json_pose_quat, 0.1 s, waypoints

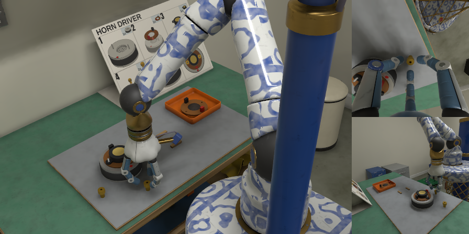R 396 91 51, 0 -1 -100, -51 86 -1, 34, tips 0 -24 146, 21 12 147, -22 13 147. Base. Camera -289 537 834, 63 -51 -59, -66 -75 -5
{"arm": {"position": [0.396, 0.091, 0.051], "rotation": [0.001, 0.265, -0.964, 0.004], "gripper": 0.034, "thumb": [0.000, -0.024, 0.146], "index": [0.021, 0.012, 0.147], "middle": [-0.022, 0.013, 0.147]}, "base": [0.000, 0.000, 0.000]}

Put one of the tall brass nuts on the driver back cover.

{"arm": {"position": [0.397, 0.091, 0.046], "gripper": 0.031, "thumb": [0.000, -0.023, 0.145], "index": [0.018, 0.010, 0.144], "middle": [-0.019, 0.011, 0.145]}, "base": [0.000, 0.000, 0.001]}
